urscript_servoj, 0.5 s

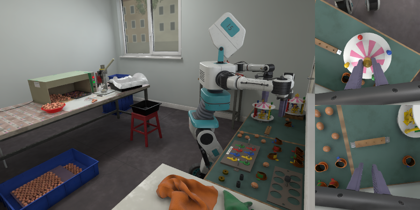R joints 93 53 -92 108 -88 90 -72, 440 -239 912, 0 0 -100, 79 61 0, 26. L joints 90 16 -84 90 -91 96 -107, 460 31 933, 0 0 -100, 0 100 0, 25. Torso joints 339. Base. Camera -392 -1486 1448, -2 95 -33, 100 0 -4
servoj([1.6251, 0.9167, -1.6136, 1.8888, -1.5408, 1.5630, -1.2530]) # right
rq_move(204) # right
servoj([1.5632, 0.2864, -1.4712, 1.5629, -1.5828, 1.6700, -1.8651]) # left
rq_move(204) # left
set_torso([0.339])
set_base([0.000, 0.000, 0.0000])

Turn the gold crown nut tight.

servoj([1.5622, 0.2859, -1.4727, 1.5581, -1.5778, 1.6697, -2.7696]) # left
rq_move(254) # left
set_base([0.000, 0.000, 0.0001])
